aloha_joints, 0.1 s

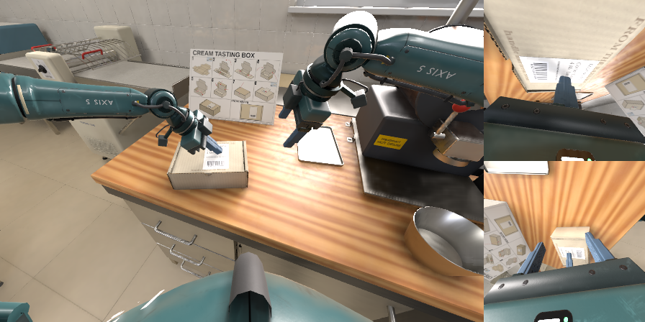R joints 104 40 -87 106 -89 78 -28, 497 -96 200, 34 24 -91, -93 -6 -36, 78. L joints 108 38 -119 94 -63 39 -48, 542 91 92, 23 -52 -82, 97 7 24, 0. Torso joints 390. Base. Head 2 42. Camera 113 3 439, 74 2 -68, 3 -100 0
[1.886, 0.671, -2.072, 1.648, -1.096, 0.685, -0.837, 0.00, 1.815, 0.690, -1.522, 1.843, -1.559, 1.353, -0.496, 0.71, 0.390, 0.000, 0.000, 0.000, 0.031, 0.742]

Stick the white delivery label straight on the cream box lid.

[1.956, 0.704, -2.129, 1.772, -1.137, 0.640, -0.750, 0.00, 1.815, 0.689, -1.524, 1.846, -1.564, 1.353, -0.491, 0.71, 0.391, 0.000, 0.000, 0.000, 0.031, 0.742]
